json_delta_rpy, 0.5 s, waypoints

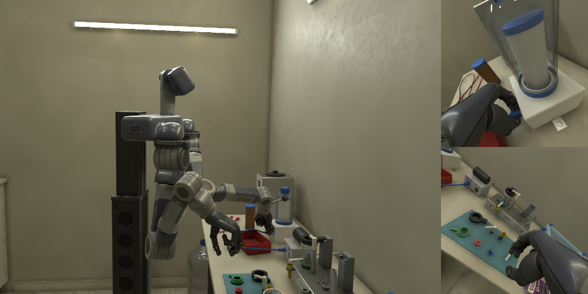R 271 -371 193, 1 0 -100, 99 16 1, 23, tips 15 28 124, 24 66 126, 7 66 125, -10 40 66, -21 40 59. L 477 244 48, 23 3 -97, 14 -99 0, 10, tips 11 -34 124, 24 -57 125, 8 -60 125, -10 -43 56, -22 -42 51. Base. Camera 274 -1431 622, -2 99 -10, 100 3 2

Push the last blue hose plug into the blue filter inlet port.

{"right": {"position": {"x": 2.0, "y": 0.1, "z": 0.0}, "rotation": {"roll": 0.0, "pitch": 0.2, "yaw": 0.2}, "thumb": {"thumb_x": 0.0, "thumb_y": 0.1, "thumb_z": 0.0}, "index": {"index_x": 0.0, "index_y": 0.1, "index_z": 0.0}, "middle": {"middle_x": -0.1, "middle_y": -0.2, "middle_z": 0.0}, "little": {"little_x": -0.6, "little_y": -0.1, "little_z": 0.3}}, "left": {"position": {"x": -1.9, "y": -2.0, "z": -2.0}, "rotation": {"roll": -0.7, "pitch": 2.0, "yaw": 2.1}, "grip": 0.27, "thumb": {"thumb_x": 3.3, "thumb_y": 7.3, "thumb_z": -0.1}, "index": {"index_x": -0.9, "index_y": -9.9, "index_z": -0.3}, "middle": {"middle_x": -0.9, "middle_y": -7.6, "middle_z": -0.2}, "ring": {"ring_x": 1.0, "ring_y": 3.0, "ring_z": 3.0}, "little": {"little_x": 1.0, "little_y": 3.0, "little_z": 3.0}}, "base": {"forward": -0.2, "left": 0.2, "turn_left": 0.0}}
